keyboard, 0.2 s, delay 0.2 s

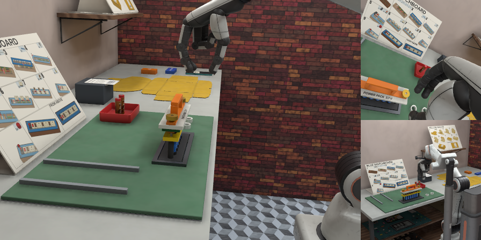R 63 153 957, 0 100 0, -90 0 43, 40, tips 21 35 176, 34 97 178, 8 97 178, -14 57 94, -30 55 84. Base. Camera 368, 1 30 95, 100 -4 0

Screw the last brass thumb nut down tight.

> d14 r8 s1 q7
